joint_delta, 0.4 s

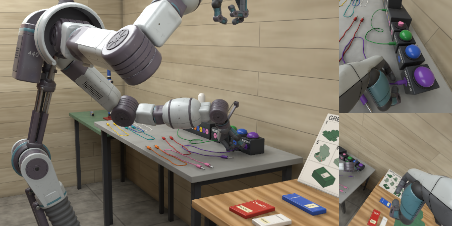R joints 7 82 50 120 88 -99 24, 453 -526 591, 0 0 -100, 100 0 0, 10, tips 24 37 133, 26 80 135, 9 54 93. L joints 55 0 -48 66 0 -87 151, 839 -76 23, 56 -36 -75, 1 -90 43, 8, tips 24 -38 133, 26 -78 135, 9 -54 91. Torso joints 541. Base. Camera -357 -1677 553, 45 88 -17, 89 -46 -1

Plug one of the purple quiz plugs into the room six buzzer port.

R501500501500500500500499t500500500i500500500m500500500 L499504502511501492497503t501502500i499498501m499500503 B500500500
